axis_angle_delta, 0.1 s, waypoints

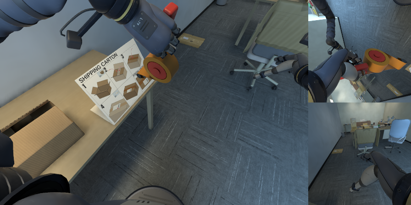R 599 -303 370, 56 40 -73, 71 -69 16, 96, tips 15 -13 123, 21 105 125, 4 106 126, -13 107 122, -28 105 102. L 474 71 488, 81 -9 -58, 39 83 41, 16, tips 16 -30 124, 22 -61 126, 5 -60 126, -12 -58 122, -27 -57 109. Base. Head 12 53. Camera 125 14 694, 59 12 -80, 20 -98 0

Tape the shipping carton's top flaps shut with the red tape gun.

right position: -0.1 0.1 0.2; rotation: -0.80 -0.52 0.29 0.9; thumb: 0.0 0.0 0.0; index: 0.0 0.1 -0.1; middle: 0.0 0.0 0.0; ring: 0.0 0.0 0.0; little: 0.0 0.0 0.0
left position: -0.2 0.2 0.2; rotation: 0.28 0.96 -0.09 0.6; gripper: 0.1; thumb: 0.2 -3.8 -1.7; index: -0.3 2.7 -1.3; middle: -0.1 1.0 -0.4; ring: 0.0 0.4 -0.2; little: 0.1 0.1 0.0
base: 0.9 0.0 5.1
head: 0.8 -0.3
